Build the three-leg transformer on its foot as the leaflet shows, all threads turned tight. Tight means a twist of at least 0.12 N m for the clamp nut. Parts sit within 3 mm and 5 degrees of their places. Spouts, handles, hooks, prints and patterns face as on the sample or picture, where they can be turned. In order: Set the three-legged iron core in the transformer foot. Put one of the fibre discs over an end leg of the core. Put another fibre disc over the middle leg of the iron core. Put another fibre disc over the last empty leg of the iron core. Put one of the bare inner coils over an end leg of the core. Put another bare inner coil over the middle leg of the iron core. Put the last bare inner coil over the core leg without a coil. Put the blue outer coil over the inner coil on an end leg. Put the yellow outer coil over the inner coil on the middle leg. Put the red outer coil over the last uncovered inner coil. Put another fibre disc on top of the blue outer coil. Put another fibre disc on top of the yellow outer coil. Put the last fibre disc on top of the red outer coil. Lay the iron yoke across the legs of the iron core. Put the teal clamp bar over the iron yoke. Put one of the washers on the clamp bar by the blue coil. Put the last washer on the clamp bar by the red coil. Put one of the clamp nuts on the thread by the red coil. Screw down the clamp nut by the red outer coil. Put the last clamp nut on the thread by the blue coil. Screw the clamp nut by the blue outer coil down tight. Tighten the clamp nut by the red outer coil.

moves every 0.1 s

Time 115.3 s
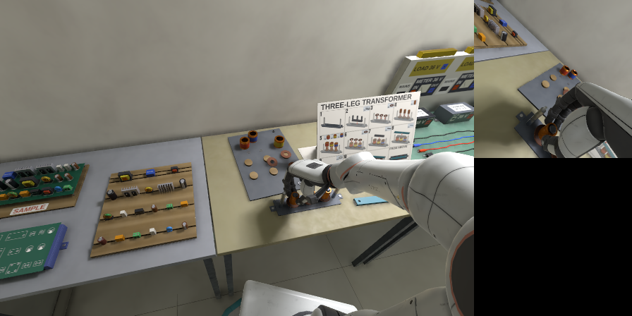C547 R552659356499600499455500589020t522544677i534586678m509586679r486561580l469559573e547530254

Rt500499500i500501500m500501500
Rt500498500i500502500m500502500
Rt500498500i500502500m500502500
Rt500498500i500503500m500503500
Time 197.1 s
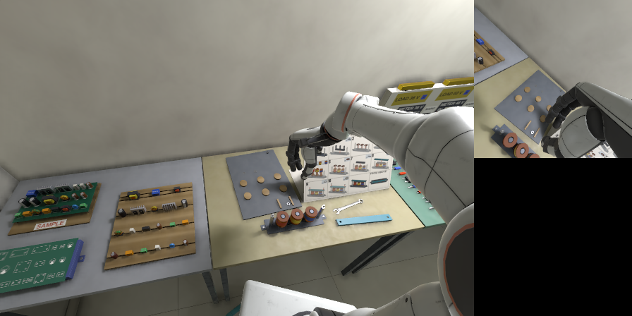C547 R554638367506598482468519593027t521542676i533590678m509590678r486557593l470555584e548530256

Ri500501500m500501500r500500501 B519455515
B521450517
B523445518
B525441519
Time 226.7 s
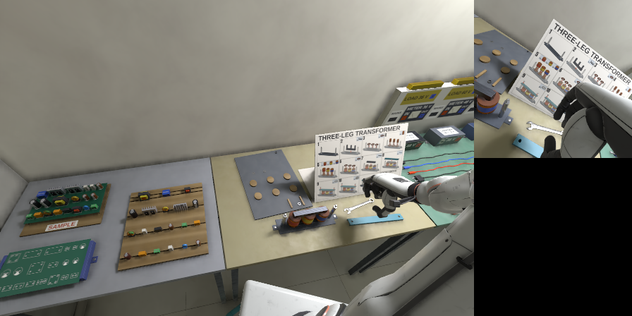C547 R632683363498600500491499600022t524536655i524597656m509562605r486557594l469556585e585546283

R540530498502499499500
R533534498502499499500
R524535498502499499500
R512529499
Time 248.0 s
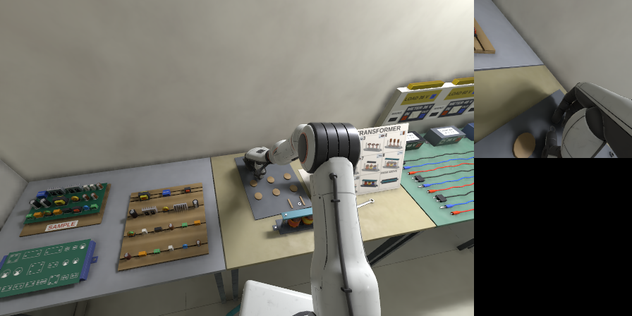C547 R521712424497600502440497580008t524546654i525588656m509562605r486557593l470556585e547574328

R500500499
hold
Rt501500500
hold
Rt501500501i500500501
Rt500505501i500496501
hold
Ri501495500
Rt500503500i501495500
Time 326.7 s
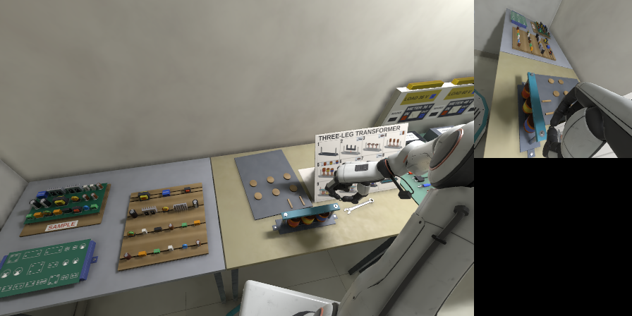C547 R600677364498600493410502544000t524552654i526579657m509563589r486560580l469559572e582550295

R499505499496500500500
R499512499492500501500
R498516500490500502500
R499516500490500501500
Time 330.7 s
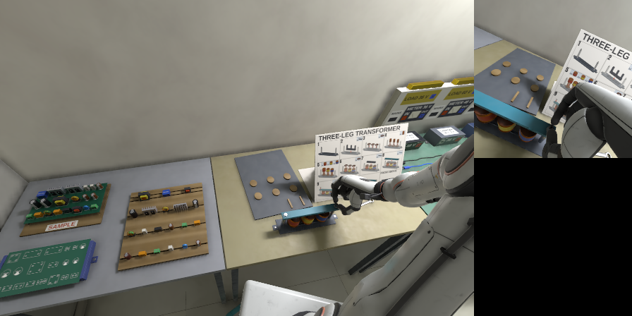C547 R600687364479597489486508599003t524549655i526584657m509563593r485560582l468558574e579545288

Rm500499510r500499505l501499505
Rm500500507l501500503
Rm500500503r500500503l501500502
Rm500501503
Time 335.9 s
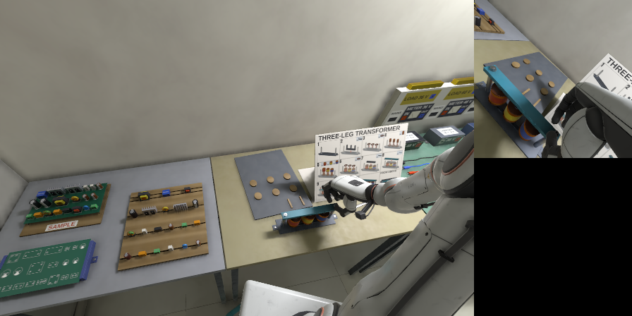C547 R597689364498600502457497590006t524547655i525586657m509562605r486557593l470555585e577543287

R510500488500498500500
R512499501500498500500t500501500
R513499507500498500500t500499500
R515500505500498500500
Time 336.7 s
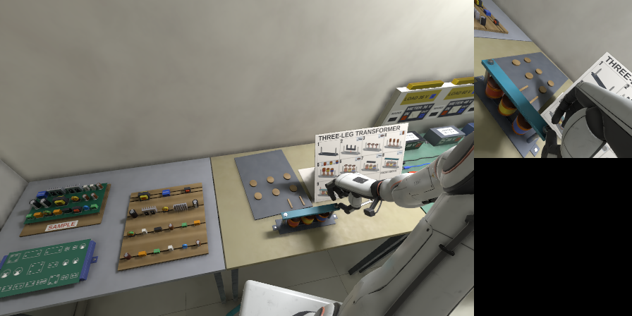C547 R601689367498600502452497588006t524546655i525585657m509562605r486557593l470555585e580546290

R486499491500498500500
R484499492500498500500t501503499
R491499489500498500500t502504499
R504500484500498500500t501504499
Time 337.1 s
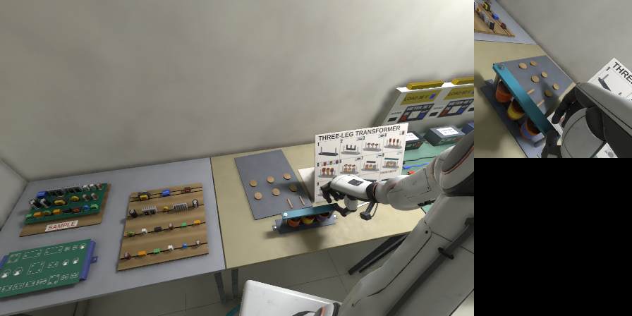C547 R596689363498600502449497586005t524548654i525585656m509562605r486557593l470555585e578544288

R512500489500498500500t500501500
R512500501500498501500
R512500508500497500500t500499500
R515499507i500499500
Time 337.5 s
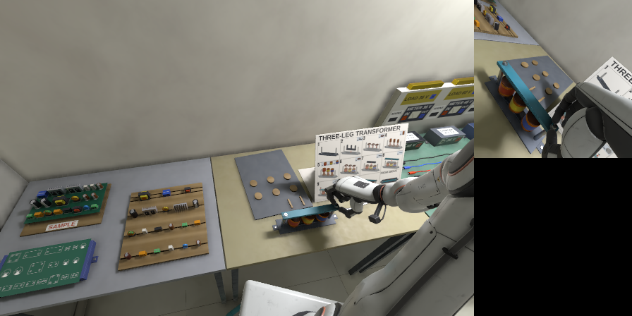C547 R601689363498600502446497584005t524549654i525587657m509562605r486557593l470555585e581546288

R507499510500498500500i500498500
R494499515500498500500
R487500508500498500500
R488499496500498500500
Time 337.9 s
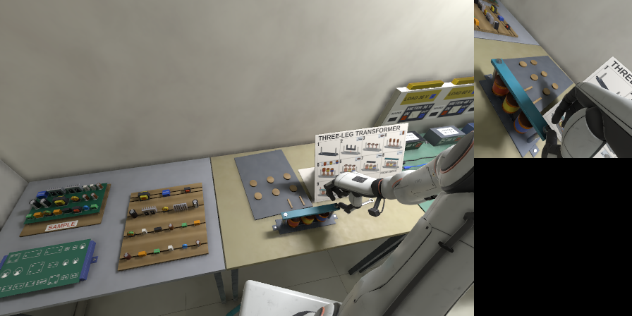C547 R600689367498600502443497582006t524547654i525586657m509562605r486557593l470555585e581547291

R487498490501498500500
R485499491501498500500
R493500488500498500500t502503500
R505500484500498500500
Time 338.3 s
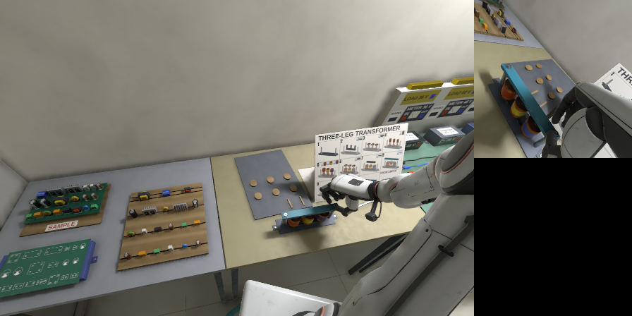C547 R597689363498600502441497580006t524547655i525586657m509562605r486557593l470555585e579545289

R512500491500498500500
R511500503499498501500
R511500509499498500500
R514500508500498500500
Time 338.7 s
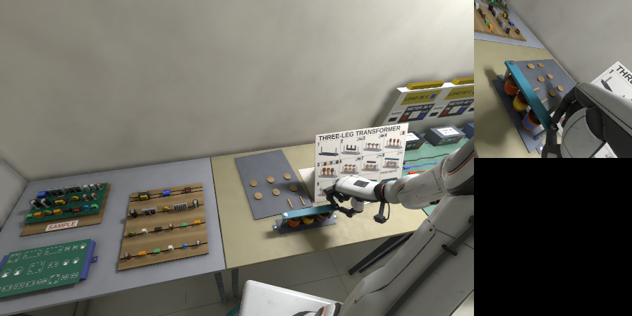C547 R601689363498600502438497578005t525548655i525587657m509562605r486557593l470555585e582547290

R506499510500498500500
R493499514500498500500
R486499508500498500500
R488499495500498500500t500499500
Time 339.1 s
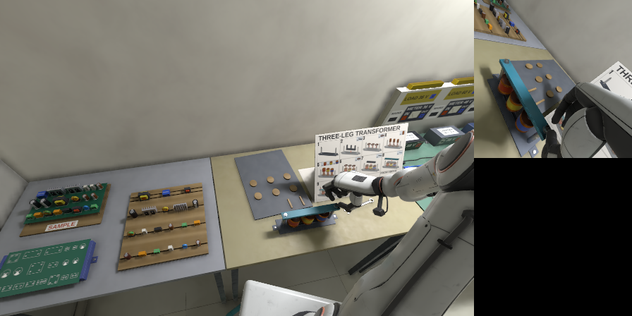C547 R600689367497600501436497576006t524547655i525586657m509562605r486557593l470555585e582549292

R488499489501498500500
R486500489501498500500t502502499
R493500488500498500500
R506500484500498500500t501504499
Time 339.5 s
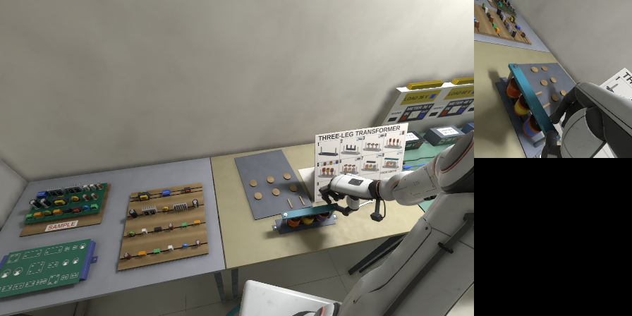C547 R596689363497600502433497574006t525547655i525586657m509562605r486557593l470555585e581547291

R510500486t500501500
hold
hold
hold
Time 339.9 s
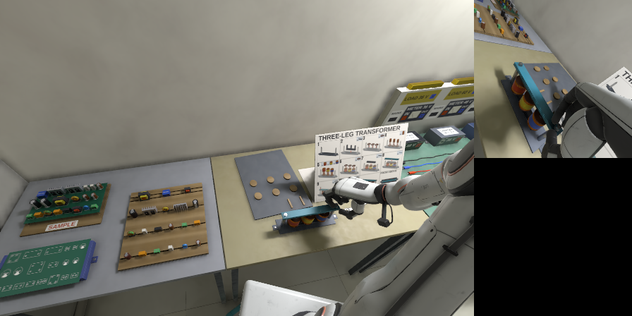C547 R599689360497600502432496574004t525548655i525586657m509562605r486557593l470555585e582547289

R503499505500499499500
R507499511500498499500
R511499511499497500500
R513499509500497500500
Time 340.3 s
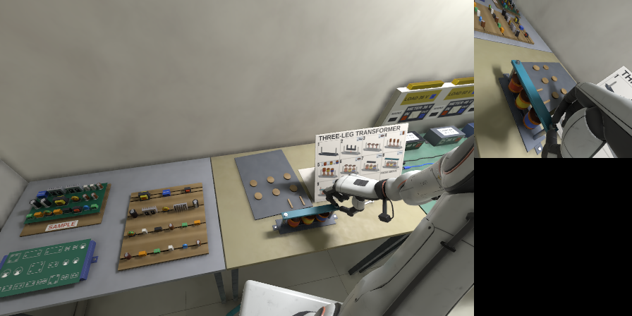C547 R601689363498600501430497572005t525548655i525587657m509562605r486557593l470555585e584549292

R502499511
R489499513500498500500
R485499504500498500500
R490499492501498500500
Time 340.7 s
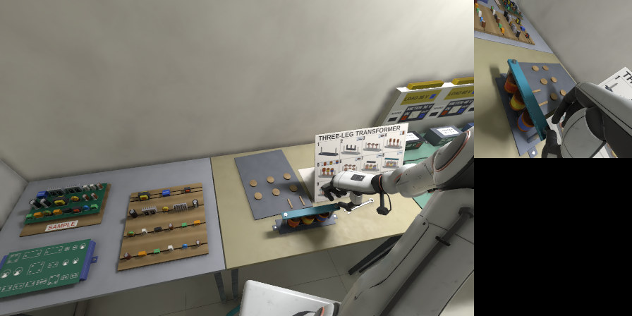C547 R600689367498600501428498569006t524547655i525586657m509562605r486557593l470555585e583550294

R489499487501498500500
R487500488500498500500
R497500487500498500500
R510500486500498500500t501503499
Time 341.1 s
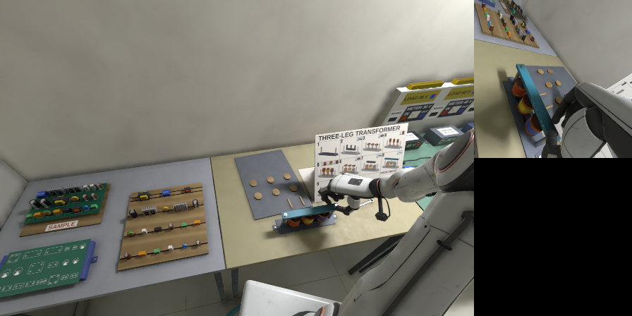C547 R597689362498600502426497567005t524547655i525586657m509562605r486557593l470555585e582548292

R514500495500498501500t500501500
R510500507500498501500
R509500511499498500500t500499500
R511499511500498499500
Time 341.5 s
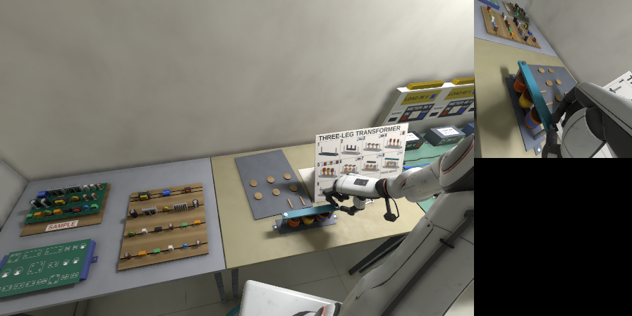C547 R601689363497600501424497565005t524548655i525587657m509562605r486557593l470555585e585550293

R501499511500498499500
R488499512500498500500
R485499503500498500500
R490499491500498500500
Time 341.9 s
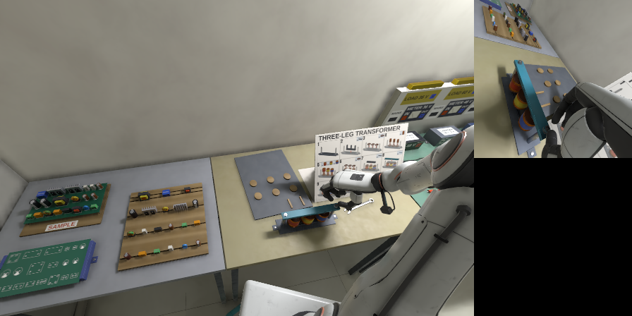C547 R599689367497600501422497562006t524547655i525586657m509562605r486557593l470555585e584551295

R490499486501498500500t501501500
R489499487501498500500t502502500
R499500487500498500500t502503500
R511500488500498500500
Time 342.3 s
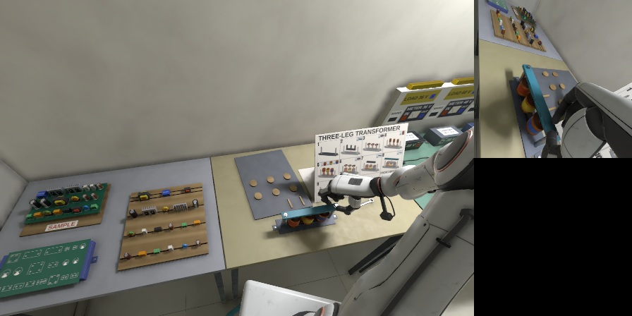C547 R597689362498600502420497560005t525547655i525586657m509562605r486557593l470555585e583549293

R514500497500498501500
R509500507499498501500
R508500512499498500500
R510499511500498499500
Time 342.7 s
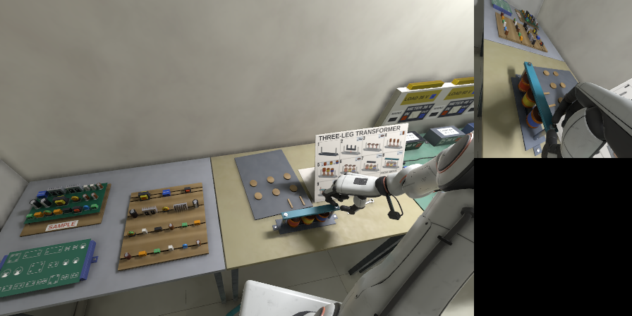C547 R601689364497600501418497557005t525548655i525587657m509562605r486557593l470555585e586552295

R500499511500498499500t500499500
R487499510500498500500
R485499502500498500500
R490499491501498500500
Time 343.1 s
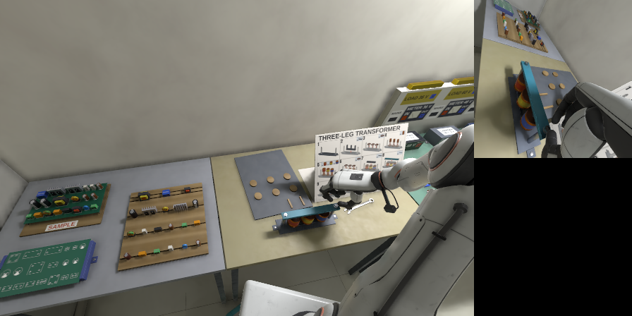C547 R599689367497600501416497554006t524547655i525586657m509562605r486557593l470555585e585553297

R491499486501498500500
R490500486500498500500t502502499
R500500486500498500500t502503499
R512500488500498500500t501504499
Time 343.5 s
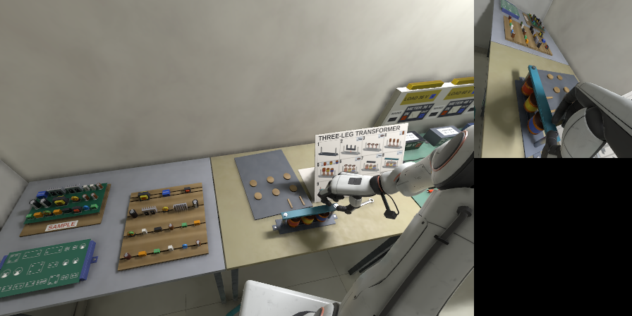C547 R597689362498600502414497552006t525547655i525586657m509562605r486557593l470555585e584550294

R514500498500498501500t500501500
R508500509499498501500
R507499513499498500500
R509499512500498499500
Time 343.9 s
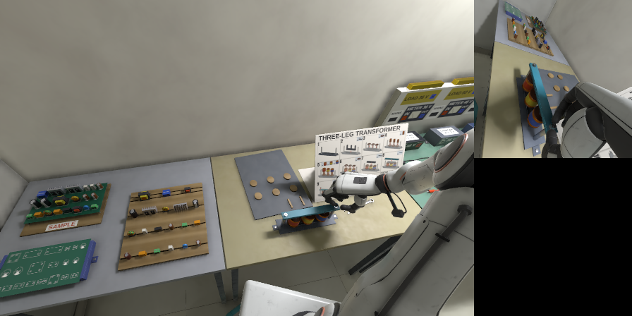C547 R601689364496600501413496549005t525548655i525587657m509562605r486557593l470555585e587553296

R498499511500498499500
R486499509500498500500
R485499500501497500500
R492499489
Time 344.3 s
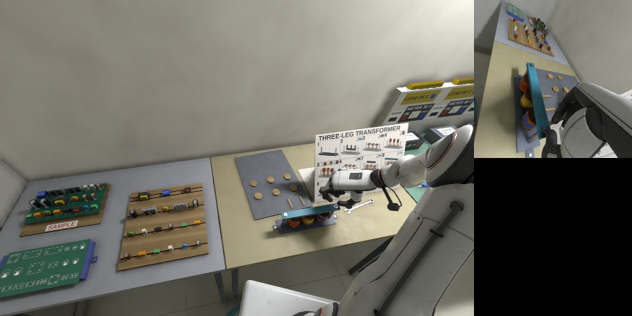C547 R599689367497600501411497546005t524548655i525586657m509562605r486557593l470555585e585554298

R492499485500498500500
R491500485500498500500
R501500487500498500500
R513500490500498500500t502502499
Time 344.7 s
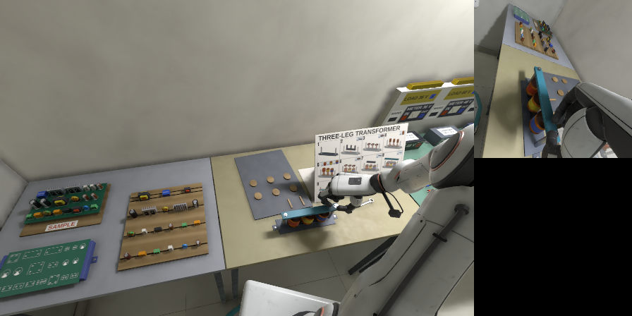C547 R597689362497600501410497543005t524548655i525586657m509562605r486557593l470555585e585552296

R514500500500498501500t500501500
R507500509499498500500
R506499514499498499500t499500500
R507499513500498499500
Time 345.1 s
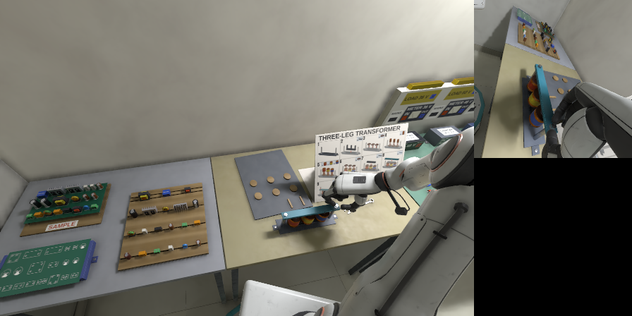C547 R601689364497600501408497540005t524548655i525587657m509562605r486557593l470555585e587555298

R497499511500498500500
R485500507500498500500
R485499499501498500500
R492498489501498500500
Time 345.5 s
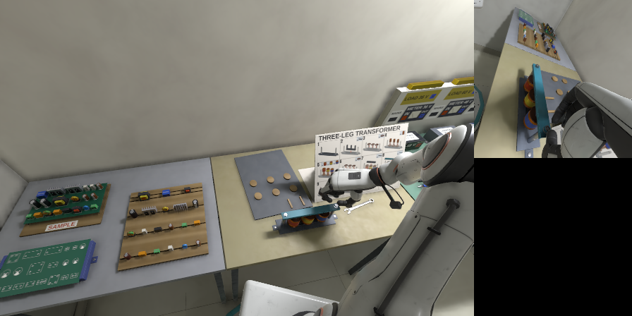C547 R598689367497600501407497537005t523547655i525586657m509562605r486557593l470555585e586555300

R494499484500498500500
R493500485500498500500t503502500
R502500487500498501500
R514500491500498501500t502503499
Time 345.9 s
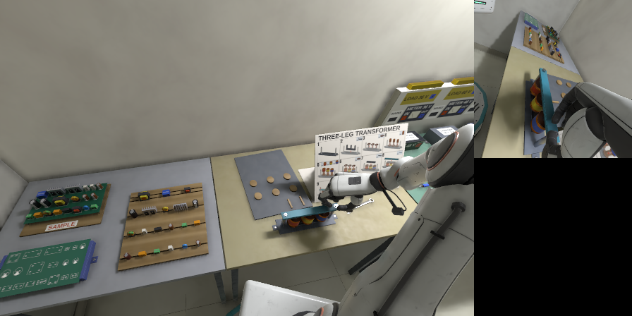C547 R597689361497600501406497534005t524548655i525586657m509562605r486557593l470555585e585553298

R514500501500498500500
R506500510499498500500t500500499
R505499515499498499500t500499500
R506499515500498499500
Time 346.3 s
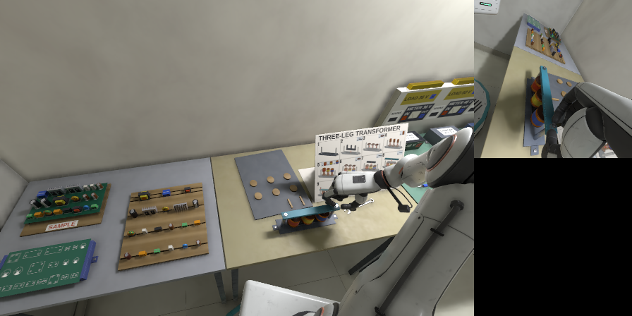C547 R601689364497600500405497531005t525548654i525587657m509562605r486557593l470555585e588557300

R496499511500498500500
R484499506500498500500
R485499497501498500500
R493499488501498500500
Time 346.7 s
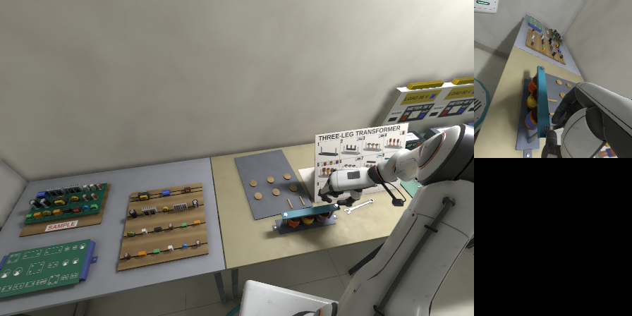C547 R598689367497600500404497528006t524546655i525586657m509562605r486557593l470555585e586557301

R495499484500498500500
R494499484500498500500t502502500
R504500487500498500500t502503500
R515500492500498500500t501504499
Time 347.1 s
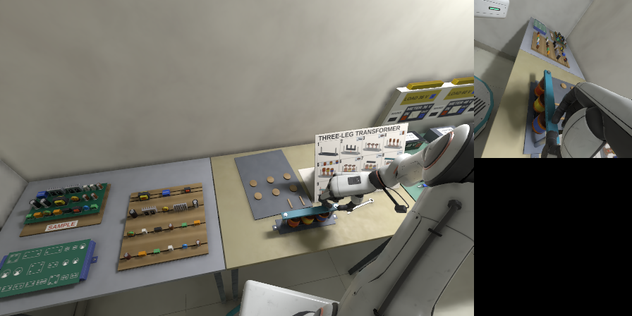C547 R598689361497600501403497525006t525547655i525586657m509562605r486557593l470555585e586555299

R514500502500498501500t500501500
R505500511499498500500
R503499515499498499500
R505499515500498499500
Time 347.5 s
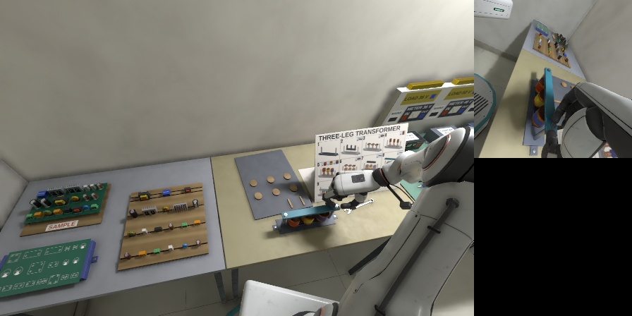C547 R601689364497600500402497522005t525548655i525587657m509562605r486557593l470555585e588558302

R501500510
R494499506
R493498502
hold
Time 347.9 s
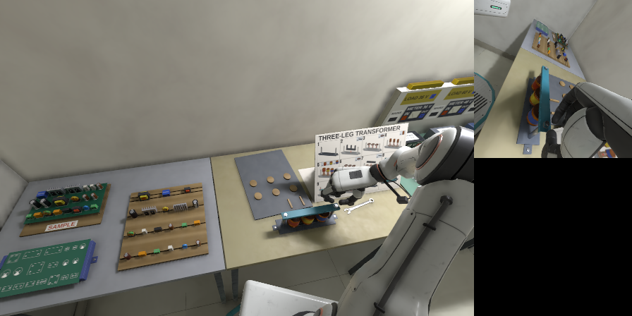C547 R600689368497600500402497521005t525548655i525586657m509562605r486557593l470555585e587559303

hold
hold
R494499500
R489499499
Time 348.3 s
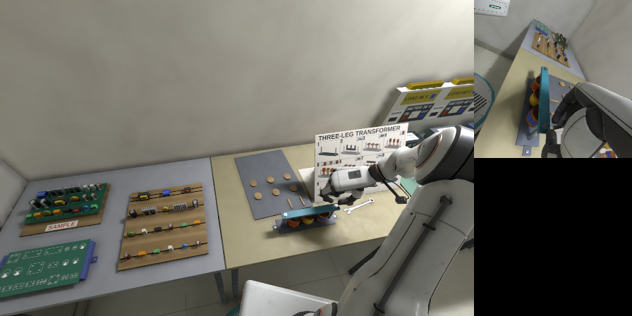C547 R598689368497600500402497521005t525548655i525586657m509562605r486557593l470555585e587559303

R491499493
R497499487
R496500483500500501500t502501499
R495500483
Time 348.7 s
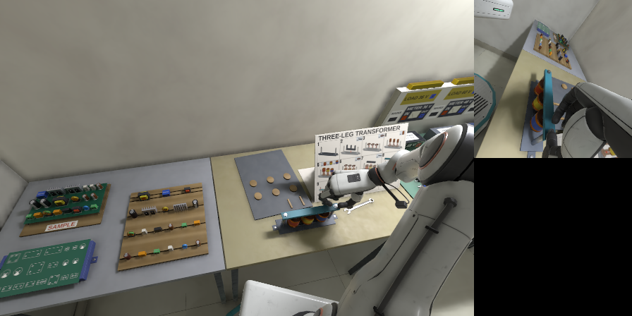C547 R597689363497600500402497520008t523545656i525586657m509562605r486557593l470555585e585556301

R504500488t503503499
R515500494
R513500503t500501500
R505500510
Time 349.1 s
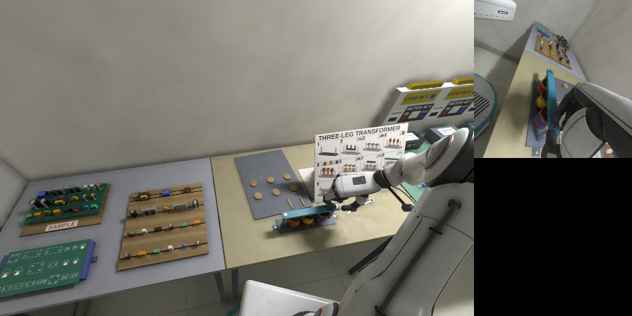C547 R600689362496600500402496521005t525548655i525587657m509562605r486557593l470555585e588557301

R503499515
R504499515
R495499510
R484499504
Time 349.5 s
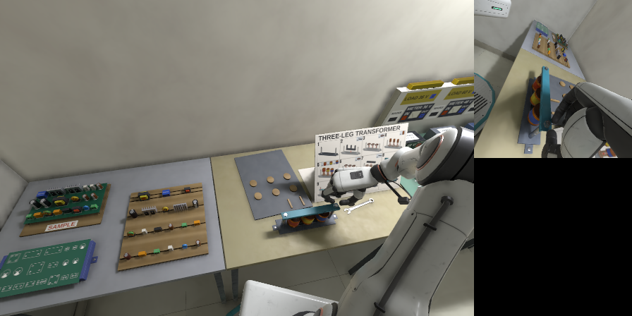C547 R599689367496600500402496521005t525548655i525586657m509562605r486557593l470555585e587560303

R486499495
R494499488
R496499484
R495500483t503502499
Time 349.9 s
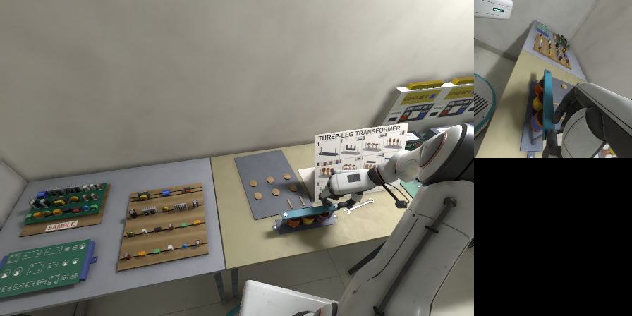C547 R597689363497600500402497520007t523545655i525586657m509562605r486557593l470555585e585557301

R504500487t503503499
R514500493
R513500503t500501500
R505500511
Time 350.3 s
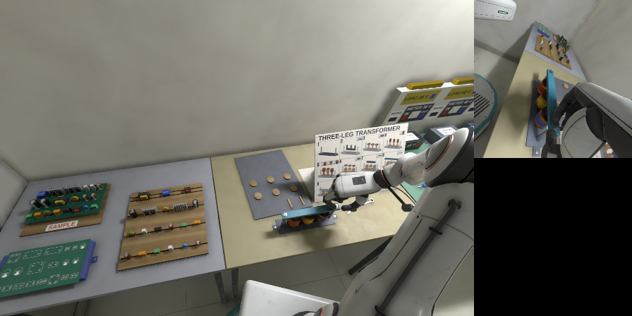C547 R600689362496600500402496521005t525548655i525587657m509562605r486557593l470555585e588557301

R503499515
R504499514
R495499509
R484499504
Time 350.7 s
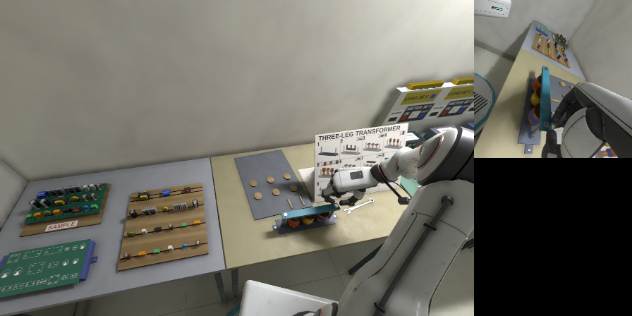C547 R599689367496600500402496521005t525548655i525586657m509562605r486557593l470555585e587560303

R486498496
R494499488
R496499484t502501499
R495500483
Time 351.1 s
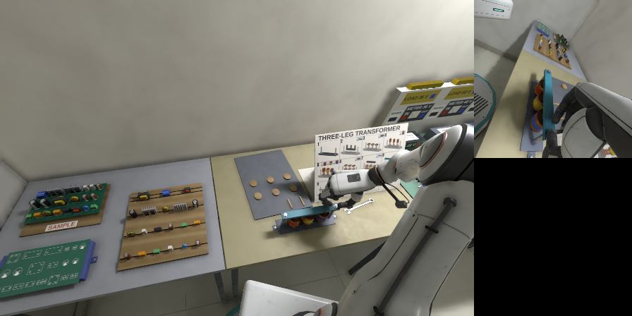C547 R597689363497600500402497520008t523545655i525586657m509562605r486557593l470555585e585557301

R504500487t503503499
R514500493
R513500502t500501500
R505500510
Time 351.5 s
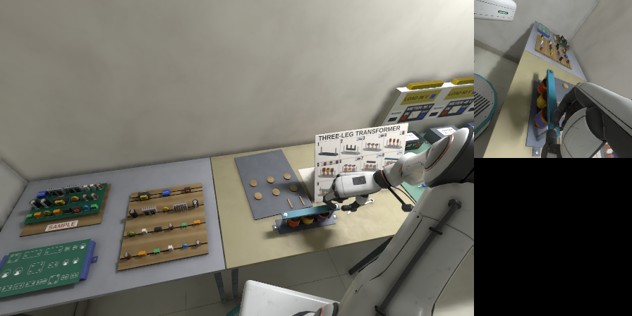C547 R600689362496600500402496521005t525548655i525586657m509562605r486557593l470555585e588557301

R503499515
R505499516
R500500510
R493499504
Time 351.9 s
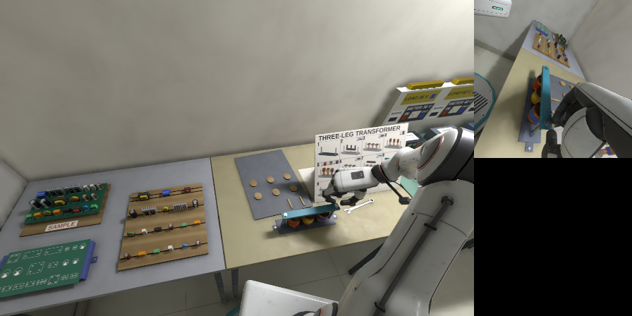C547 R601689367496600500402496520005t525548655i525586657m509562605r486557593l470555585e588560303

R493498501
hold
hold
hold
R498499495
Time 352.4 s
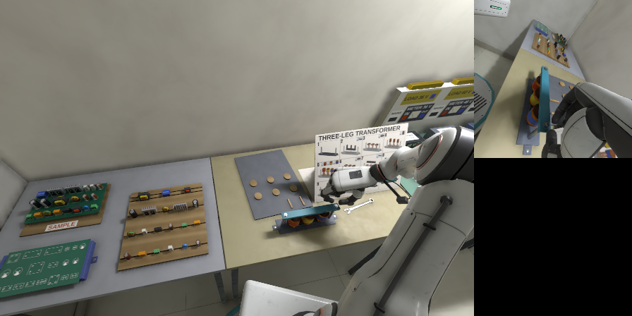C547 R600689368496600500402497521005t525548655i525586657m509562605r486557593l470555585e587559303

R497499492
R497499491500502500500
R498499493500503500500
R499499495
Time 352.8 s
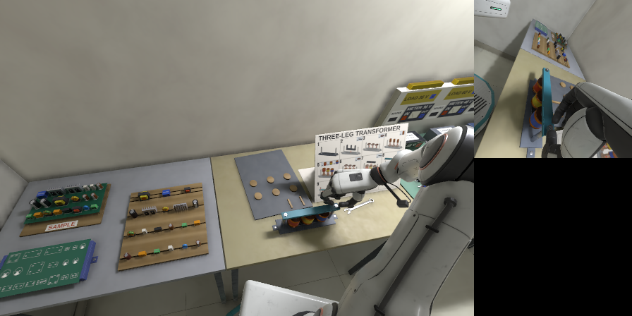C547 R599689365496600500403497523005t525548655i525586657m509562605r486557593l470555585e587557302

hold
hold
Rt500502500i501497500
Rt500504500i501495500
Rt500504500
